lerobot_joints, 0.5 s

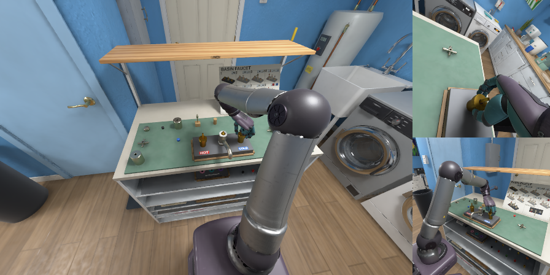R joints 20 27 29 86 -41 95 134, 491 -102 94, 0 0 -100, -49 -87 0, 33, tips 16 22 124, 24 70 125, 6 71 125, -10 43 56, -22 42 51. Torso joints 553. Base. Head -7 46. Camera 22 143 580, 69 -9 -72, -13 -99 0
{"j1.pos": 20.5, "j2.pos": 26.8, "j3.pos": 28.7, "j4.pos": 86.4, "j5.pos": -40.9, "j6.pos": 95.1, "j7.pos": 133.5, "grip.pos": 35, "thumb_x.pos": 15.7, "thumb_y.pos": 22.2, "thumb_z.pos": 124.4, "index_x.pos": 23.8, "index_y.pos": 69.7, "index_z.pos": 125.4, "middle_x.pos": 6.4, "middle_y.pos": 71.3, "middle_z.pos": 125.2, "ring_x.pos": -9.7, "ring_y.pos": 42.8, "ring_z.pos": 55.9, "little_x.pos": -21.9, "little_y.pos": 42.0, "little_z.pos": 50.8, "t1.pos": 553.1, "forward.pos": 0.0, "left.pos": 0.0, "turn_left.pos": 0.0, "pan.pos": -7.5, "tilt.pos": 45.8}

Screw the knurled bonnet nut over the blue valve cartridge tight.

{"j1.pos": 20.5, "j2.pos": 26.6, "j3.pos": 28.9, "j4.pos": 86.8, "j5.pos": -41.3, "j6.pos": 94.7, "j7.pos": 132.7, "grip.pos": 51, "thumb_x.pos": 14.8, "thumb_y.pos": 14.6, "thumb_z.pos": 124.6, "index_x.pos": 24.3, "index_y.pos": 79.2, "index_z.pos": 125.7, "middle_x.pos": 6.5, "middle_y.pos": 78.6, "middle_z.pos": 125.6, "ring_x.pos": -9.7, "ring_y.pos": 39.7, "ring_z.pos": 58.9, "little_x.pos": -21.4, "little_y.pos": 41.4, "little_z.pos": 51.0, "t1.pos": 553.1, "forward.pos": 0.1, "left.pos": -0.1, "turn_left.pos": 0.0, "pan.pos": -7.4, "tilt.pos": 45.8}
